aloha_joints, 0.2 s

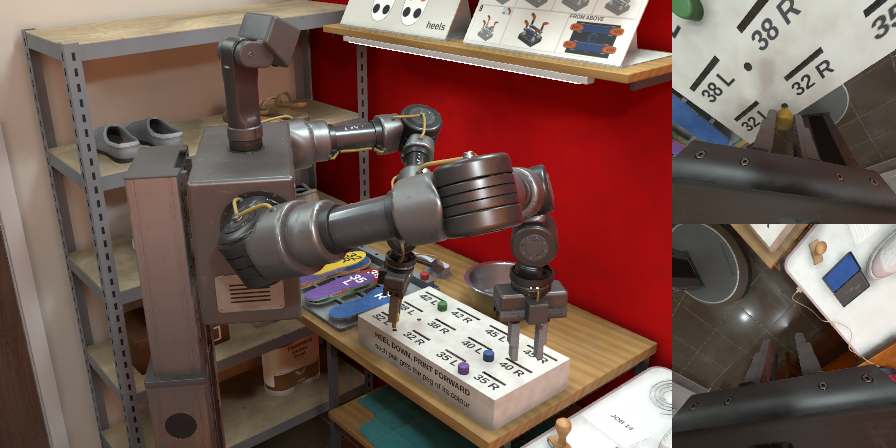R joints 119 36 -122 110 -68 17 -109, 503 -280 1025, 0 0 -100, 100 0 0, 32. L joints 91 20 -117 128 -68 -9 -6, 347 166 858, -10 4 -99, -36 -93 0, 22. Torso joints 753. Base. Camera 121 -1336 1722, 6 92 -39, 100 -8 -4
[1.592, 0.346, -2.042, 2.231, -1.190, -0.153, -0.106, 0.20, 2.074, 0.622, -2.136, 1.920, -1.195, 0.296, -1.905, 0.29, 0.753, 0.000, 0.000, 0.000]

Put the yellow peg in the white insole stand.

[1.587, 0.345, -2.044, 2.226, -1.189, -0.157, -0.110, 0.13, 2.074, 0.622, -2.136, 1.920, -1.195, 0.296, -1.905, 0.29, 0.753, 0.000, 0.000, 0.000]
